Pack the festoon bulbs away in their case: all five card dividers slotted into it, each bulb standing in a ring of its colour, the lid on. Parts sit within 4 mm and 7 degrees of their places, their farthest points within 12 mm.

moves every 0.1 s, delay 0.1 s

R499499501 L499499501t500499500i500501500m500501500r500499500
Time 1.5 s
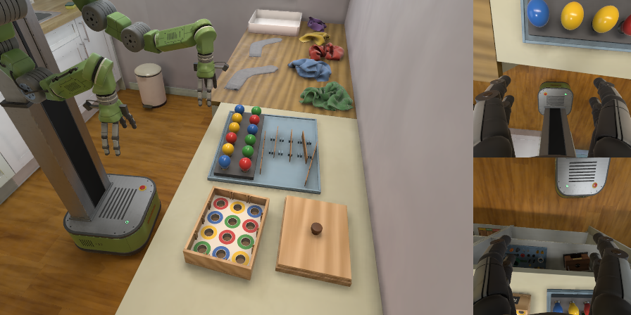C542 R401664449500600500511500599126t518426647i518574647m482574647r482426647e333628474 L471664524500600500490500401126t518574647i518426647m482426647r482574647e400615551

R503499499 L499499501500492500500t500494500i500506500m500506500r500494500
R510500496 L499499501500480500500t500488500i500512500m500512500r500488500
R520500492e521494492 L499500501500471500500t500489500i500512500m500512500r500488500
R530499489e529490489 L499500500500466500500t500491500i500511500m500511500r500489500
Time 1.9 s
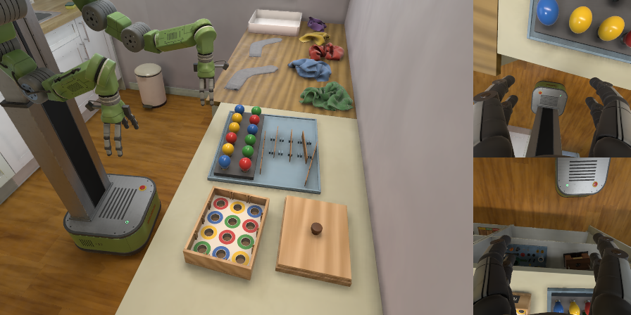C542 R404664448500600501511499599126t518426647i518574647m482574647r482426647e335627473 L471664524500600500509500400114t518565647i518435647m482435647r482565647e400615551

R535499487e533489488 L499499500500461500500t500494500i500511500m500511500r500489500
R534499488e530491488 L499499501500457500500t500495500i500511500m500511500r500489500
R526498490e525495490 L499499501500454500500t500495500i500511500m500511500r500489500e502501500
R517498494 L498499501500451500500t500493500i500511500m500511500r500489500
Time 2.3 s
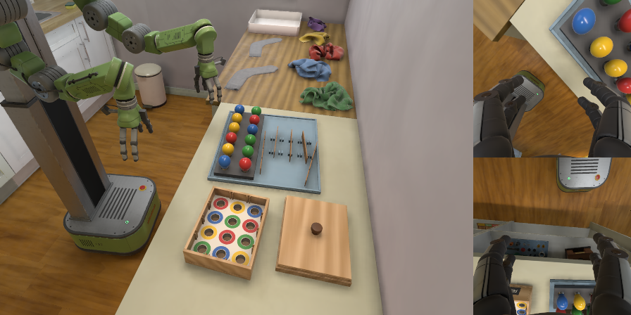C542 R419664442499600501511499599126t518426647i518574647m482574647r482426647e348623469 L471664524500600500565500424093t518557647i518448647m482448647r482552647e400616551

R509498497 L498499501500451500500t500492500i500511500m500511500r500489500
L498499501500452500500t500491500i500512500m500512500r500488500
L499498501500456500500t500491500i500512500m500512500r500488500
R499499501 L499499501500460500500t500491500i500512500m500512500r500488500
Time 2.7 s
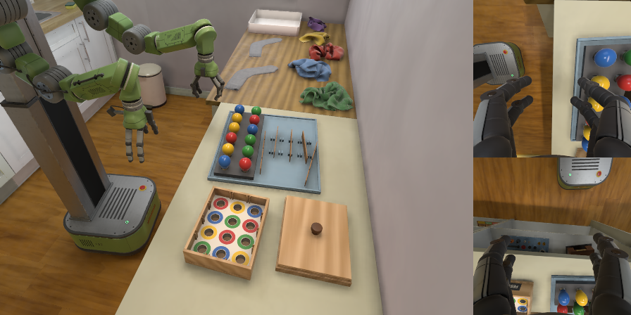C542 R423664441500600501511499599126t518426647i518574647m482574647r482426647e353622467 L471664524500600500599500486070t518547647i518461647m482461647r482539647e400617551

L499500501500465500500t500492500i500512500m500512500r500488500
L499500501500468500500t500490500i500512500m500512500r500488500
L499499501500477500500t500488500i500513500m500513500r500487500
Lt500488500i500512500m500512500r500488500
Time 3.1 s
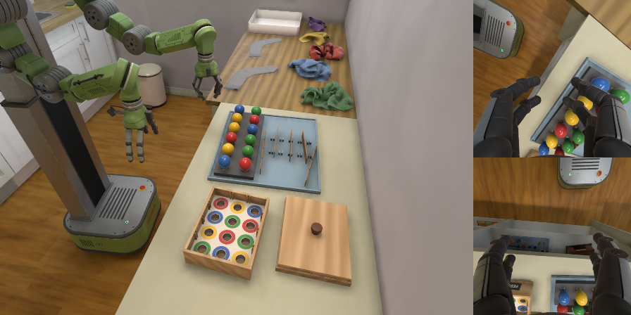C542 R423664441500600501511500599126t518426647i518574647m482574647r482426647e353622467 L471664524500600500593500536044t518535647i518475647m482475647r482525647e400618551

Lt500487500i500506500m500506500r500494500
Lt500487500i500505500m500505500r500495500
Lt500495499i500503499m500503499r500497499
Lt500491496i500517493m500517493r500483493
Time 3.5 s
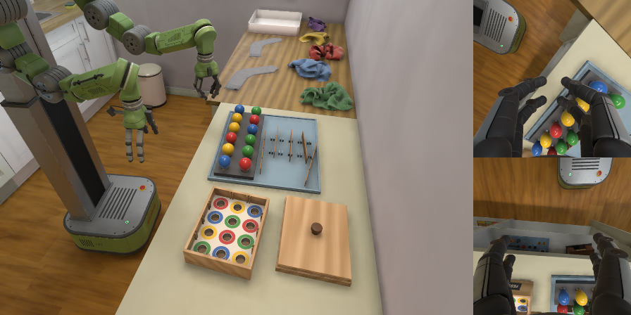C542 R423664441500600500511500599126t518426647i518574647m482574647r482426647e353622467 L471664524500600500592500540019t518519647i518484647m482484647r482516647e400618551

Lt500496500i500501500m500501500r500499500
L498498501t500494498i500508497m500508497r500492497
R498499501 Lt500487495i500516492m500516492r500484492
Lt500500501i500495502m500495502r500505502
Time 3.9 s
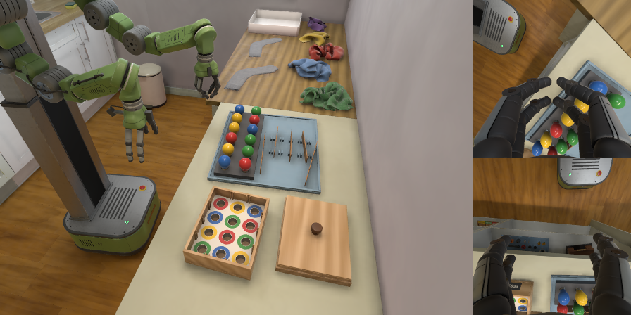C542 R423664441500600500511500599126t518426647i518574647m482574647r482426647e353622467 L471664524500600500592500539005t518513645i518493644m482492644r482508644e400618551

hold
hold
hold
B504499495
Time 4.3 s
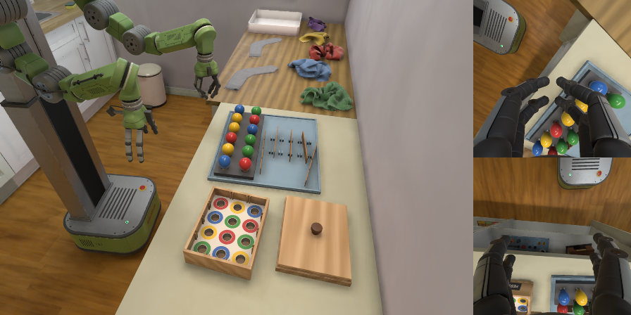C542 R422664441500600500511500599126t518426647i518574647m482574647r482426647e353622467 L471664524500600500592500539010t518514646i518487646m482487647r482513647e400618551

B510497488
B517495480
R502501499 B523493472
L502501499 B529491464
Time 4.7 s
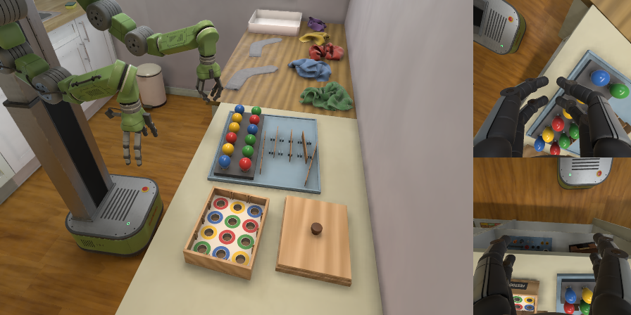C542 R423664435500600500515500599126t518426647i518574647m482574647r482426647e355622464 L475664515500600500594500535012t518514647i518486647m482486647r482514647e405618546

B535489458
B540487452
B544485447
B546484443
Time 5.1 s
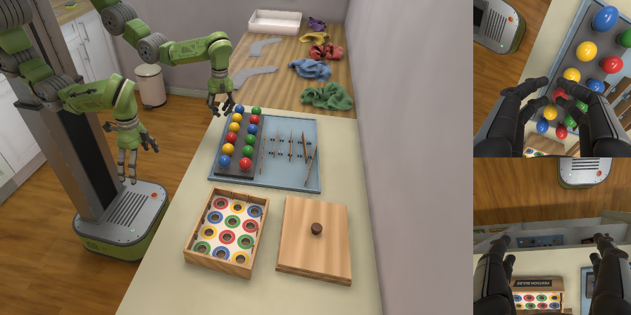C542 R426664414500600500528500596126t518426647i518574647m482574647r482426647e361622453 L488664487500600500597501523012t518514647i518486647m482486647r482514647e421618529

B549483440
B551482437
B552482436
B552482436
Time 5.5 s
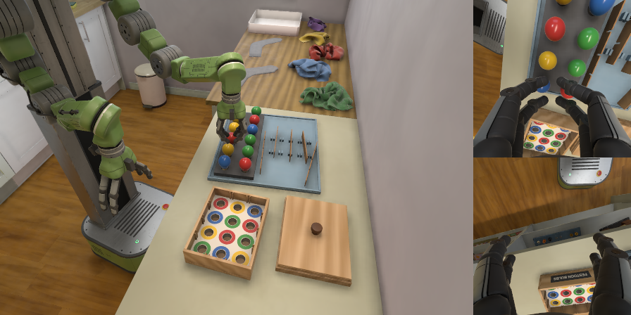C542 R423664385500600500546500589126t518426647i518574647m482574647r482426647e367622436 L498664445500600500600500504012t518514647i518486647m482486647r482514647e439618500

B551482437
B549483439
B547484442
B545485446
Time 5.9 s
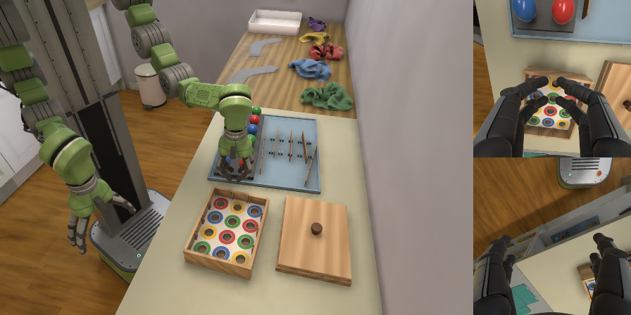C542 R415664356500600501562500579126t518426647i518574647m482574647r482426647e369622417 L500664401500600500599501485012t518514647i518486647m482486647r482514647e453618466

B541486450
B536488456
B530491463
B525493470
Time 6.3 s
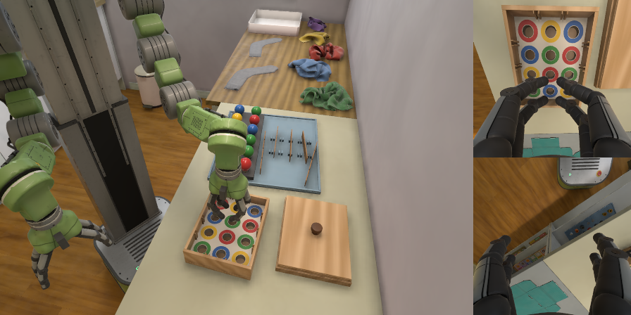C542 R406664335500600501572499569126t518426647i518574647m482574647r482426647e369622402 L496664368500600500596501471012t518514647i518486647m482486647r482514647e459618437

B518494477
B512496485
B505498493
hold
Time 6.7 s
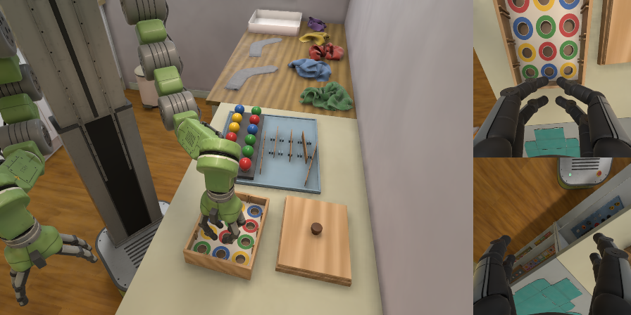C542 R401664327500600501576499565126t518426647i518574647m482574647r482426647e368622395 L493664354500600500594500465012t518514647i518486647m482486647r482514647e460618424

hold
hold
hold
hold
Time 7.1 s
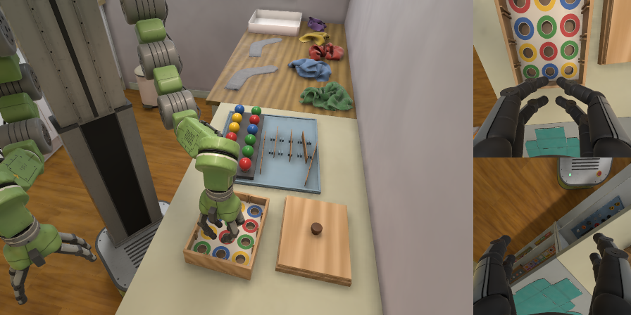C542 R400664328500600500576500565126t518426647i518574647m482574647r482426647e368622395 L492664355500600500594500465012t518514647i518486647m482486647r482514647e460618423

L500500500
hold
hold
hold
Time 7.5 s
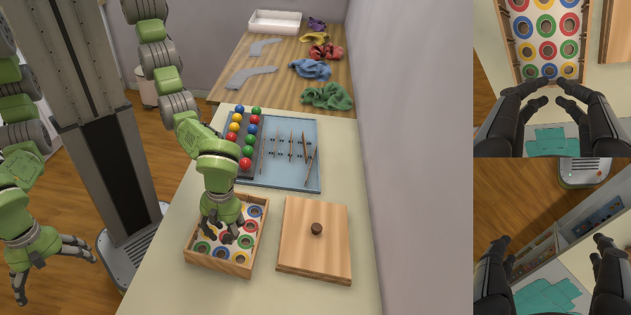C542 R401664328500600501576499565126t518426647i518574647m482574647r482426647e368622395 L493664354500600500594500465012t518514647i518486647m482486647r482514647e460618423

L505499508
L511501514
L519502523
L526503531
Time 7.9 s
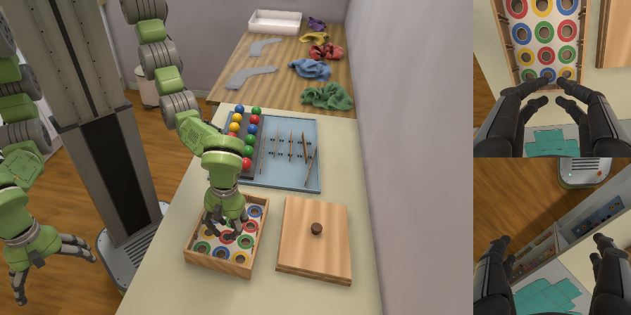C542 R400664328500600501576499565126t518426647i518574647m482574647r482426647e368622395 L496665358500600500594500465012t518514647i518486647m482486647r482514647e461619425

L532503538
L535503541
L535504542
L535504542
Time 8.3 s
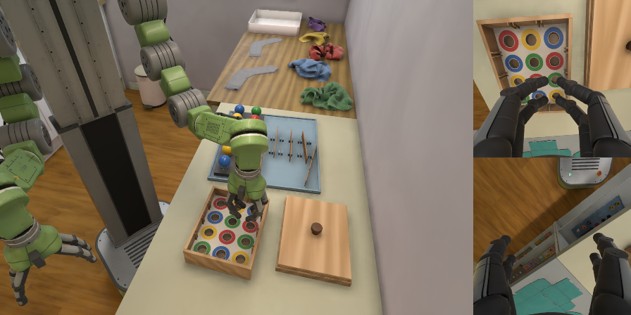C542 R401664328500600501576499565126t518426647i518574647m482574647r482426647e368622395 L510666375500600500594500465012t518514647i518486647m482486647r482514647e465623434

L535504541
L535504541
L535504541
L535504541
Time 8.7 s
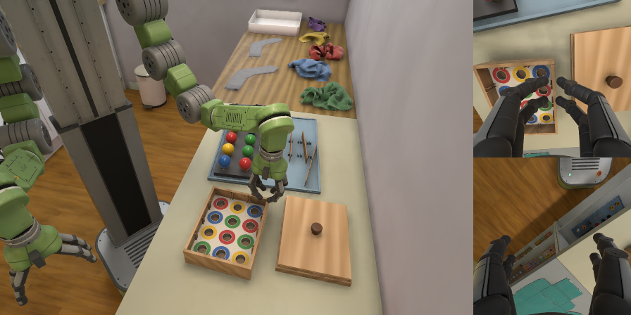C542 R401664328500600501576499565126t518426647i518574647m482574647r482426647e368622395 L525668392499600500594501465012t518514647i518486647m482486647r482514647e470626443

L535503541
L535503541
L534504540
L534504541
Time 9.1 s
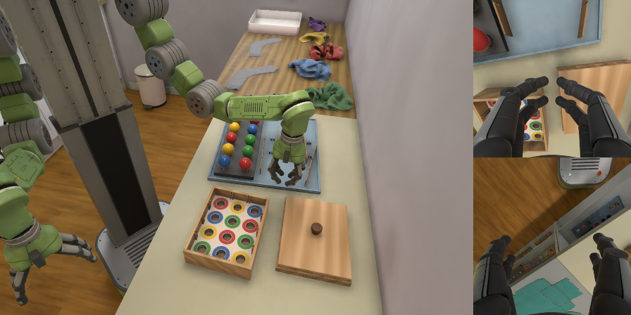C542 R401664328500600500576500565126t518426647i518574647m482574647r482426647e368622395 L541670410499600500594501465012t518514647i518486647m482486647r482514647e477625450

L535503541
L535503541
L534504541
L534505539
